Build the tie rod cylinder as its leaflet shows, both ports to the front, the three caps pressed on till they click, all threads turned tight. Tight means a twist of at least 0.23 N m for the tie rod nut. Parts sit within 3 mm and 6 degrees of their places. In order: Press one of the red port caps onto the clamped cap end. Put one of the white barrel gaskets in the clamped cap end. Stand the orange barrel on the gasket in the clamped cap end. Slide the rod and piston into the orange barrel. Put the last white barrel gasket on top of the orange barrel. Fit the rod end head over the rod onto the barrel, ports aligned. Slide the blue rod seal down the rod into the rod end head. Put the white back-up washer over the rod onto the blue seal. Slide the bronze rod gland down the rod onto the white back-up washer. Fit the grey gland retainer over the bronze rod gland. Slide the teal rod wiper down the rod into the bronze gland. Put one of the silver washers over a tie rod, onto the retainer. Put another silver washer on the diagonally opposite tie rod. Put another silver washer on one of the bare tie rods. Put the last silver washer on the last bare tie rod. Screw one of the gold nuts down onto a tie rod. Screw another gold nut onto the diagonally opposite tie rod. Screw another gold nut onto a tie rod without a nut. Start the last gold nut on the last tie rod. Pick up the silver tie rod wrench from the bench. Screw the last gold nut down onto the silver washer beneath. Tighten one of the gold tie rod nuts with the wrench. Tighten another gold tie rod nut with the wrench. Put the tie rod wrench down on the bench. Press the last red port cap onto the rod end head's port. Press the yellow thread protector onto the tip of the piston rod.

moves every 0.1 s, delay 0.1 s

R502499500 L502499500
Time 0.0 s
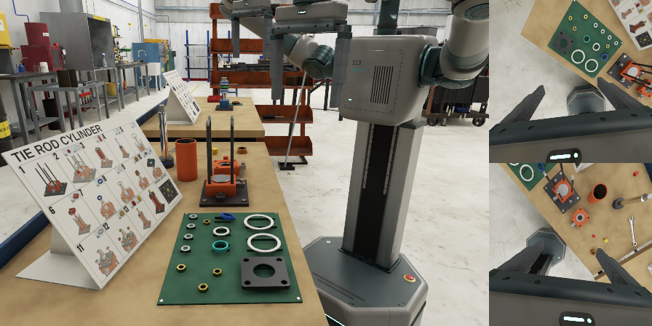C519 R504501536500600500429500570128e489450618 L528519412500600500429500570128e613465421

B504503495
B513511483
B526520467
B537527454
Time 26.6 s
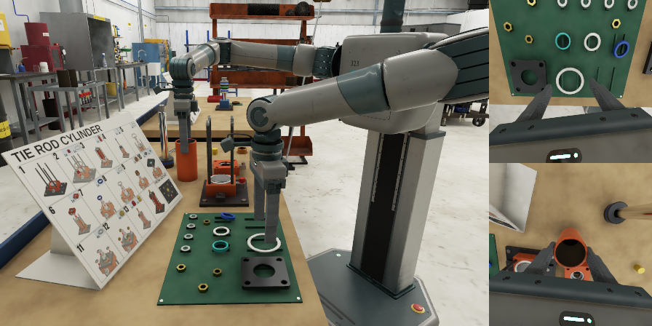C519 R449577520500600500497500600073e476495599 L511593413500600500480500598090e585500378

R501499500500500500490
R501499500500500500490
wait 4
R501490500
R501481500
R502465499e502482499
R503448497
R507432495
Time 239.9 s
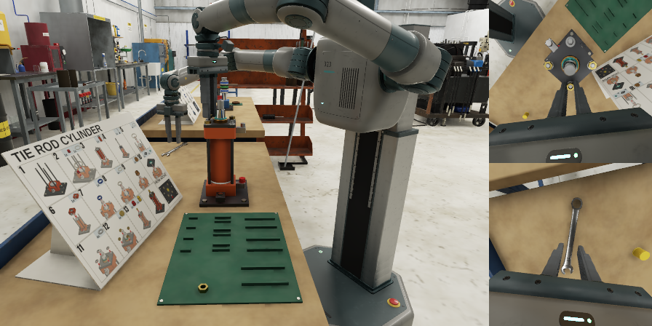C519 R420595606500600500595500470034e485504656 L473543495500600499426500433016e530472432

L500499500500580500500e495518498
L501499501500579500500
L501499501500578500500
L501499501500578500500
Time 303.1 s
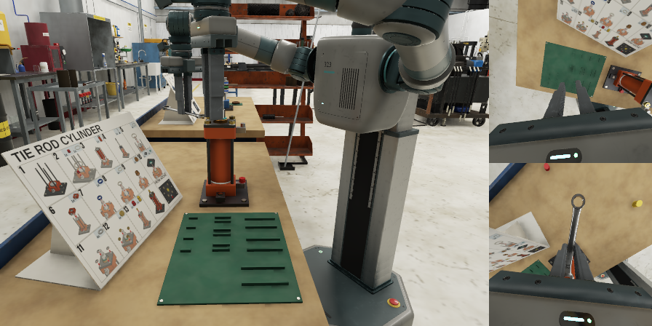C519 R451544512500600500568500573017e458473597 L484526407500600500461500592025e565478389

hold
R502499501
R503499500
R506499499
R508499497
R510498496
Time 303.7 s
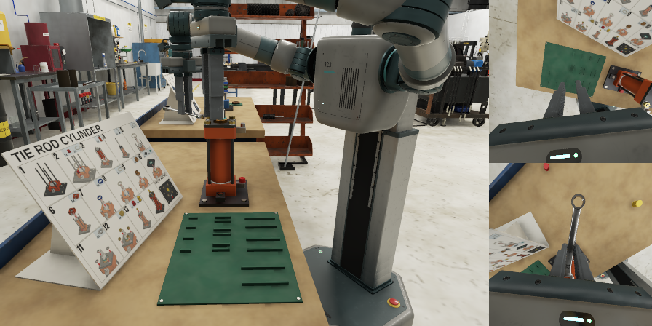C519 R451544512500600500568500573017e458473597 L484526407500600500461500592025e565478389

R511498495
R512498495e500496494
R512499495e500496493
R510499496
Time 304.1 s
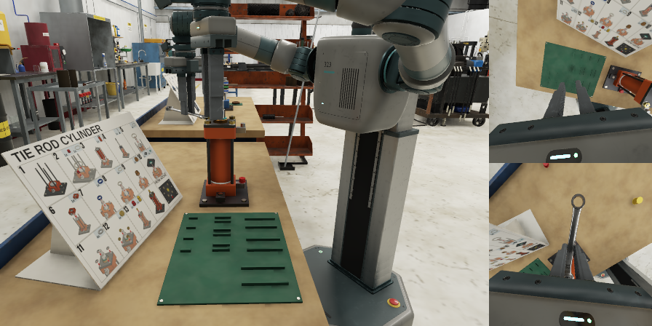C519 R454544511500600500569500573017e458472596 L484526407500600500461500592025e565478389

R509499498500502500500
R512498505500512500500
R517498513500525500500
R523498516499534500500
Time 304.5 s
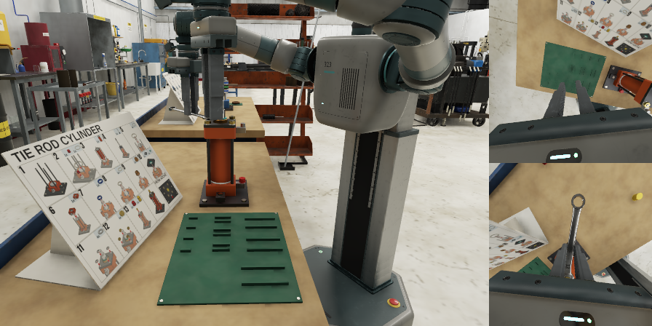C519 R456544510500600500571500570017e459471595 L484526407500600500461500592025e565478389

R527498516500539499500e506491513
R530498514500540499500
R530498511500539499500
R524498507500528499500
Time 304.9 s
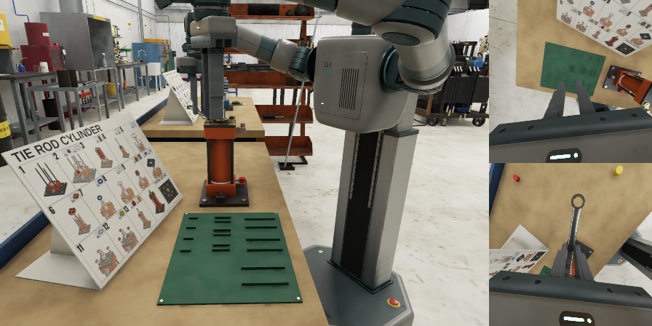C519 R464544516499600500595501532017e461467600 L484526407500600500461500592025e565478389

R515498503499516499500
hold
hold
hold
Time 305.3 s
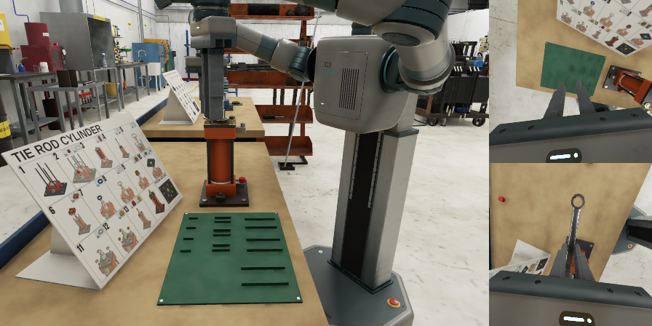C519 R469544517499600500599501513017e462466601 L484526407500600500461500592025e565478389

R503498500500500499500
hold
R502498500500499499500
R500498500500497499500
R497498500500494499500
R495498503
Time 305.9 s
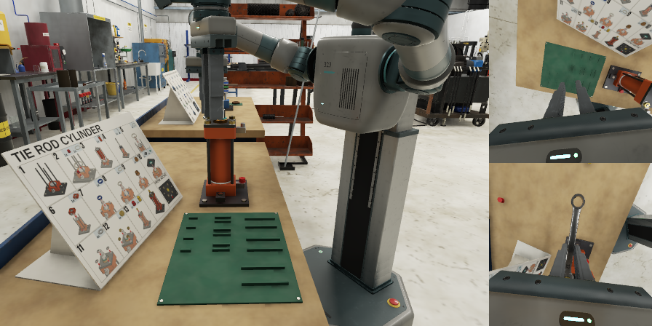C519 R469544517500600500599500513017e462467601 L484526407500600500461500592025e565478389

R494498507
R494499511
R494497513
R496488511
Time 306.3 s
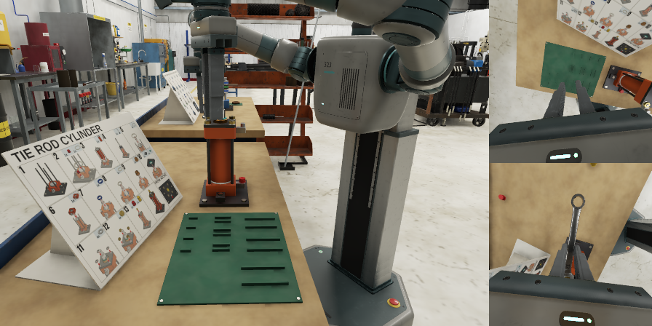C519 R467544519500600500598500518017e462468604 L484526407500600500461500592025e565478389

R498479507e505491506
R500479505500501501500
R501488506
R501505506500502500500
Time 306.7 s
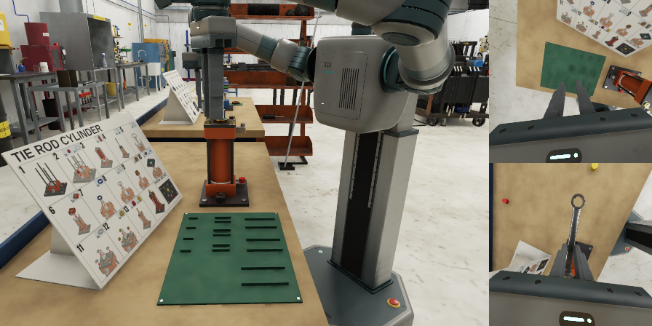C519 R465539521500600500599500517017e463466607 L484526407500600500461500592025e565478389

R500517504
R500518502
hold
hold
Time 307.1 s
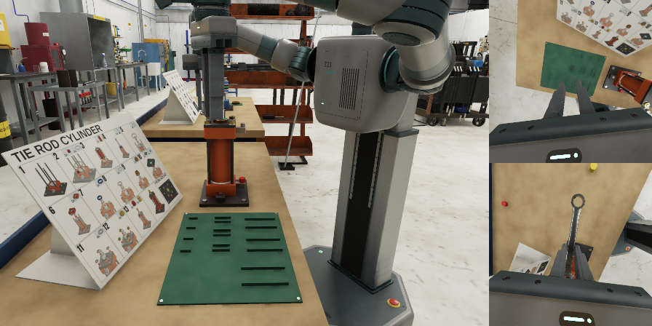C519 R465543523500600500599500516017e463468607 L484526407500600500461500592025e565478389

hold
hold
hold
hold
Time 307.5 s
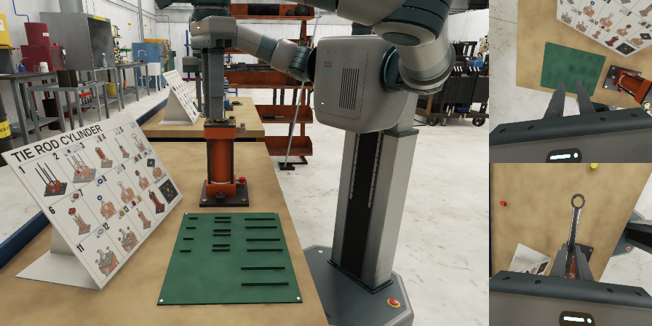C519 R465544523500600500599500516017e462469607 L484526407500600500461500592025e565478389

R502499498
R504498496
R505498493
R506498491
R506499490
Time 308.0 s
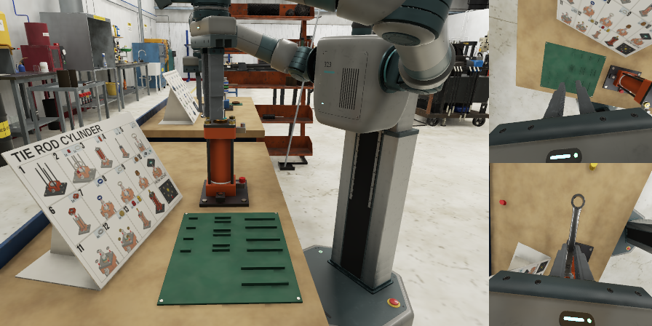C519 R466544521500600500599500516017e462468606 L484526407500600500461500592025e565478389

R506499490
R506499488
R506498487
R507499491500502500500
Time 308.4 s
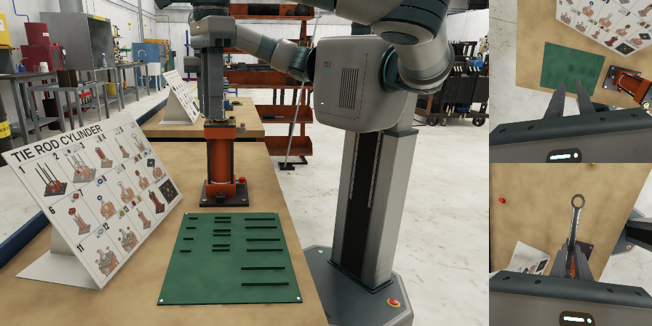C519 R467544519500600500599500516017e462468603 L483526408500600500461500592025e565478389

R513499497500513500500
R520499501500525500500e503489495
R527498501500534500500e505485493
R531498498500539500500e505483490
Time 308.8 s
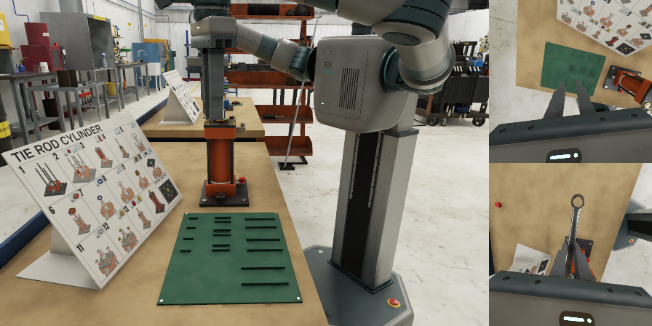C519 R472544517500600500600500496017e462465601 L484526407500600500461500592025e565478389

R532498495500541500500e505483486
R532498491500541500500e504482483
R531498488500542499500e505481478
R529498485499540499500
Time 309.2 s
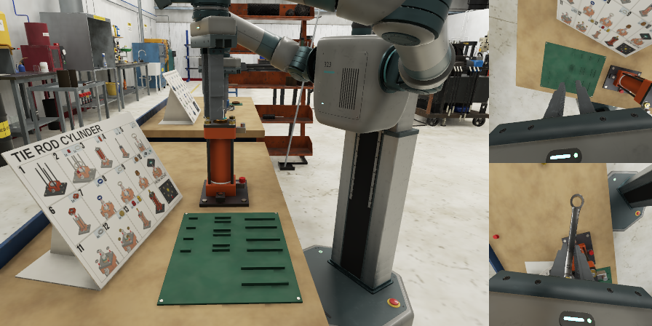C519 R481544515499600500589501454017e464459596 L484526407500600500461500592025e565478389

R522498488499530499500
hold
hold
hold
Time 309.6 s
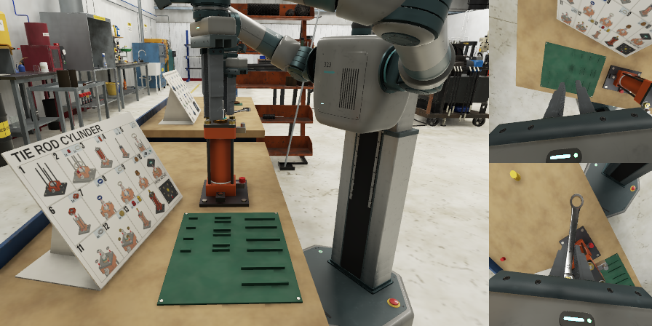C519 R486544513499600501576501435017e465455592 L484526407500600500461500592025e565478389

hold
hold
R502498501499499499500
R500498503499497499500
R501498506
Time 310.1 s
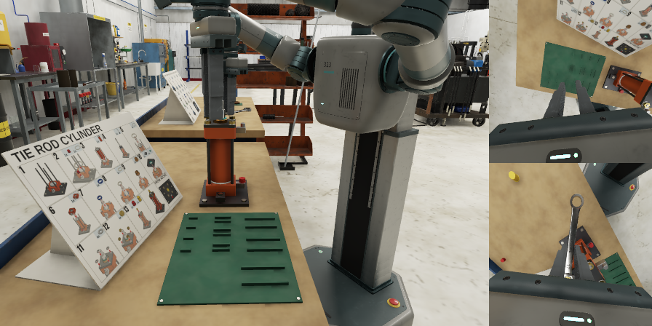C519 R486544513500600500576500435017e465456592 L484526407500600500461500592025e565478389

R502498510500497500500
R505498514
R507496516
R505486513500495500500
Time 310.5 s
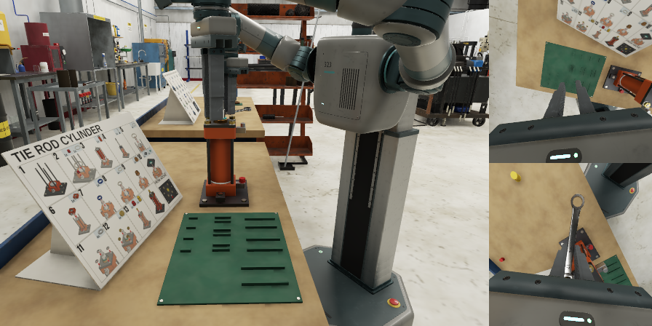C519 R487544516500600500577500437017e465456596 L484526407500600500461500592025e565478389

R502477509500488500500
R499476510500475500500e503500514
R498482512501462500500e500506515
R497492515500452500500e497514516
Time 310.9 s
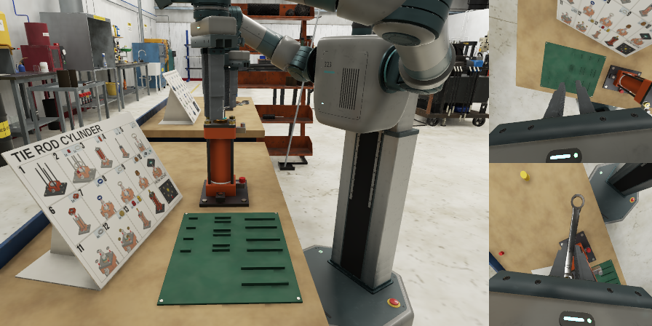C519 R486538519500600500589500455017e466456601 L484526407500600500461500592025e565478389

R497501516500450500500e494520515
R497513514500459500500e492523512
R499523510500471500500e492521505
R500521505501483500500e492516502
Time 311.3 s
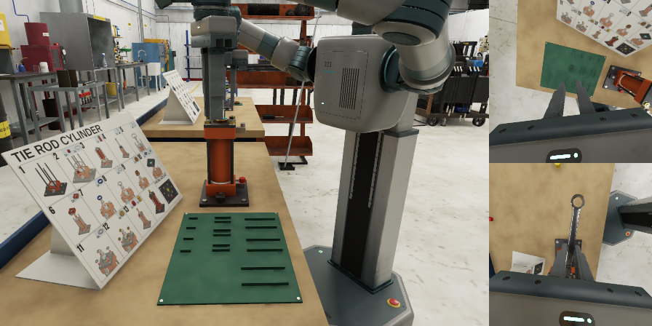C519 R485539523500600500600500497017e465460605 L484526407500600500461500592025e565478389

R501513502
R501504500500497500500
hold
hold
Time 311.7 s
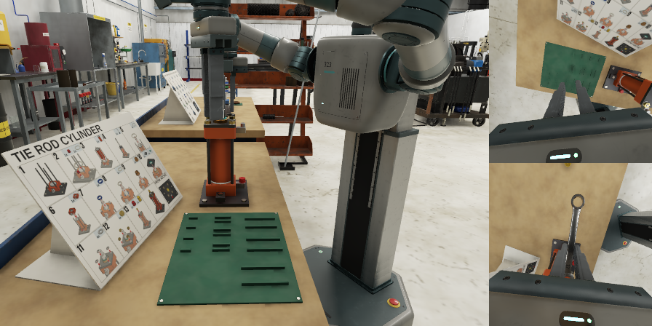C519 R485544524500600500600500507017e464464605 L484526407500600500461500592025e565478389

R502499500
R502499498
R503499495
R504499493
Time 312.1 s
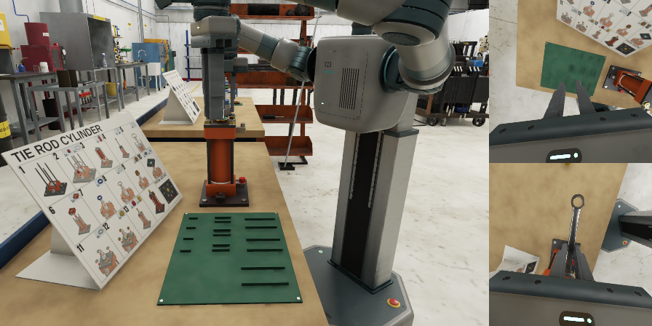C519 R485544524500600500600500507017e464464605 L484526407500600500461500592025e565478389

R505498491
R505498490
R505498489
R505499489
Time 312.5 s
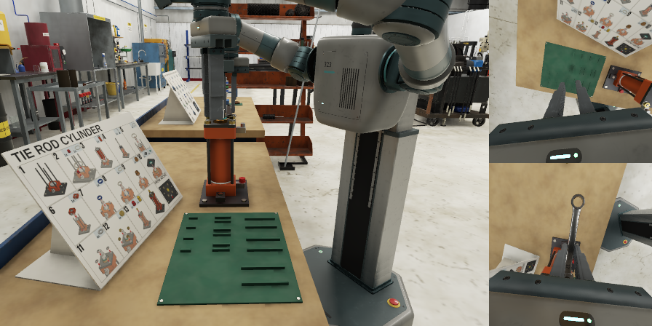C519 R486544520500600500600500507017e463463601 L484526407500600500461500592025e565478389

R505499491
R505499494500501500500
R511499498500510500500
R518499500500521500500e503489491
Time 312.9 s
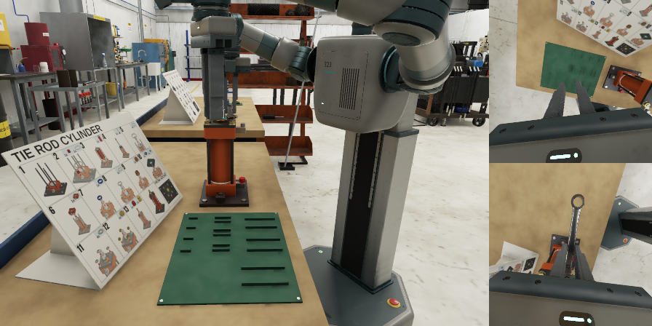C519 R488544518500600500600500504017e463462598 L484526407500600500461500592025e565478389

R524499499500529500500e505484488
R527498497500533500500e506482484
R527498494500534500500e506482481
R527498492500535499500e507481478
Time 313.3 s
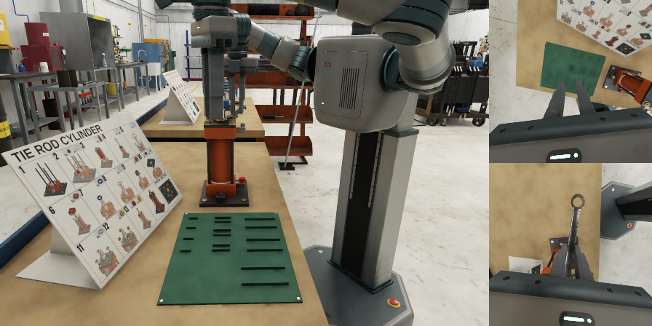C519 R495544517499600500596501472017e465457594 L484526407500600500461500592025e565478389

R526499489500535499500
R526499487499535499500
R525499484499536500500
R522499483499534500500
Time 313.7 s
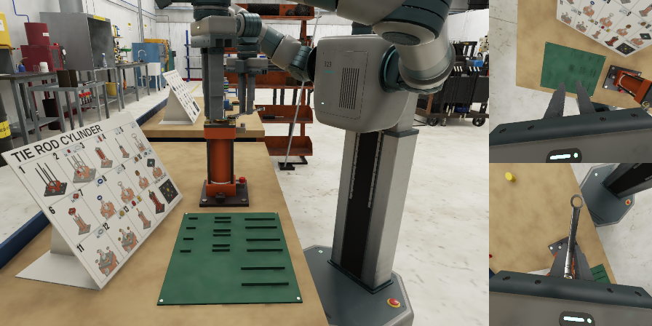C519 R502544514499600500579501438017e467450586 L484526407500600500461500592025e565478389

R517499486499525500500
R510498491499515499500
hold
hold
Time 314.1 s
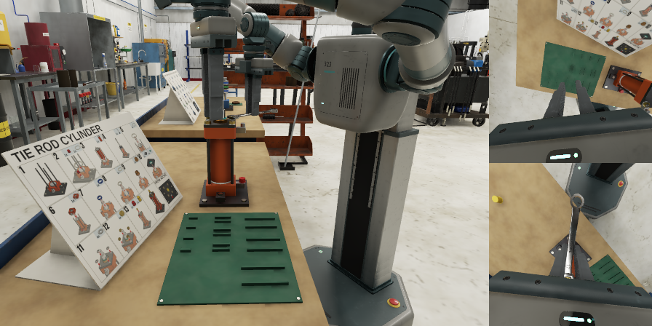C519 R506544511499600501564501424017e469447580 L484526407500600500461500592025e565478389

hold
hold
R501499500499499499500
R500499503499496499500
R501499506
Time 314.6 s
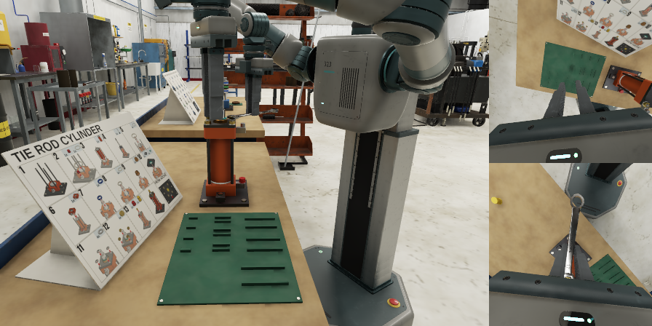C519 R506544511500600500565500424017e469447581 L484526407500600500461500592025e565478389

R503499509
R506499512
R509497513e504496507
R508488506500501500500
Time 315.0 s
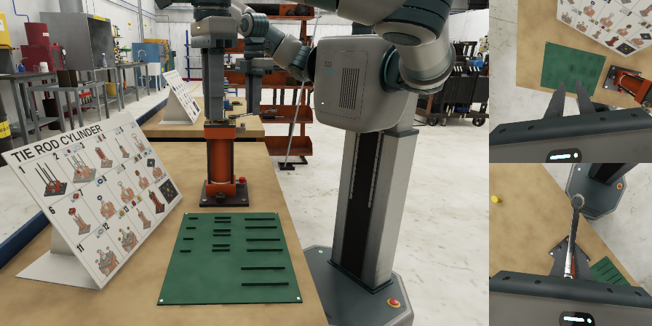C519 R507544513500600500567500426017e468448583 L484526407500600500461500592025e565478389

R507479496500503500500
R509476479500508500500
R512481463500512500500
R515491452500516501500
